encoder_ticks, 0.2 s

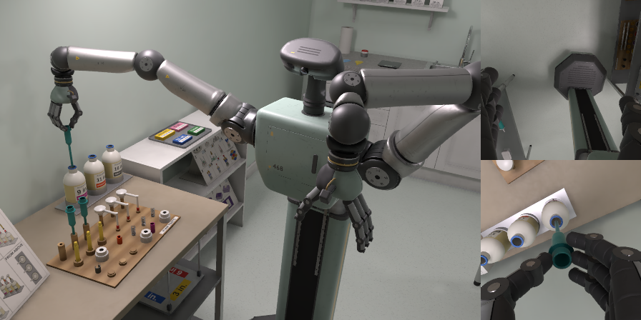R joints -28 127 -37 39 -59 76 72, 309 -836 339, 8 1 -100, 98 -19 7, 18, tips 0 -17 144, 23 15 146, 0 18 146, -23 15 146. L joints 163 34 -133 113 -78 54 -119, 425 233 421, 0 0 -100, 0 -100 0, 126, tips 0 76 145, 23 -74 147, 0 -74 147, -23 -74 147. Torso joints 714. Base. Camera 1174 481 940, -75 -49 -44, -56 82 5
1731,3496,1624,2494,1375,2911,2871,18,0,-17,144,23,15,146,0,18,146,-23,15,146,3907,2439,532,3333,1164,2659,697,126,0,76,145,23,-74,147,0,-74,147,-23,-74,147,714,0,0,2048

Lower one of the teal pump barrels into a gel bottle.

1751,3474,1658,2520,1358,2849,2867,3,0,-14,143,23,16,146,0,13,145,-23,16,146,3907,2439,532,3333,1164,2659,698,126,0,76,145,23,-74,147,0,-74,147,-23,-74,147,714,0,0,2048
